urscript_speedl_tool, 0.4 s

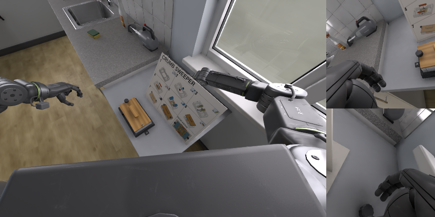R 170 604 499, 0 100 0, -28 0 96, 33, tips 13 16 104, 20 62 105, 6 62 105, -8 34 55, -18 33 50. L -390 428 273, 0 100 0, -35 0 -94, 36, tips 12 -15 105, 20 -63 105, 5 -64 105, -8 -34 56, -18 -33 50. Base. Head -5 62. Camera 651, 0 88 47, 100 0 0

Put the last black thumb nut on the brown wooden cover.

speedl(in_tool([0.000, -0.001, 0.055, 0.00, 0.00, 0.01]), a=5) # right
rq_move(141) # right
set_thumb([0.000, -0.002, 0.000]) # right
set_index([0.000, 0.003, 0.000]) # right
set_middle([0.000, 0.002, 0.000]) # right
set_ring([0.000, 0.000, 0.000]) # right
set_little([0.000, 0.000, 0.000]) # right
speedl(in_tool([0.000, 0.000, 0.000, 0.00, 0.00, 0.00]), a=5) # left
rq_move(139) # left
set_thumb([0.000, 0.000, 0.000]) # left
set_index([0.000, 0.000, 0.000]) # left
set_middle([0.000, 0.000, 0.000]) # left
set_ring([0.000, 0.000, 0.000]) # left
set_little([0.000, 0.000, 0.000]) # left
set_base([0.000, 0.000, 0.000])
set_head([0.00, 0.00])
